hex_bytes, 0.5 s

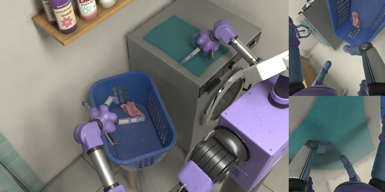R 240 1341 1278, -36 87 35, -62 -50 61, 40, tips 0 -30 179, 146 0 157, 0 29 179, -146 0 157. L -199 1226 804, 27 57 77, -19 82 -54, 59, tips 0 39 179, 144 0 160, 0 -39 179, -144 0 160. Camera 2226, -4 81 58, 100 5 0

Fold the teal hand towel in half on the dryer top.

8056BF765800800800CBB800800800800800800800800800800800800800800800800800800B28800800800800800800800800800800800800
